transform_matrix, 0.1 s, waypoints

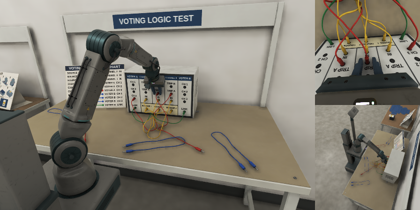R 647 -159 159, 49 2 -87, -3 100 0, 27. Base. Camera -414 -492 544, 88 28 -39, 29 -96 -4
matrix: -0.869 -0.029 0.493 0.647 -0.023 1.000 0.017 -0.159 -0.494 0.003 -0.870 0.159; gripper: 0.027
base: 0.000 0.000 0.000

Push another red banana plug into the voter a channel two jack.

matrix: -0.869 -0.023 0.494 0.619 -0.017 1.000 0.016 -0.162 -0.495 0.005 -0.869 0.181
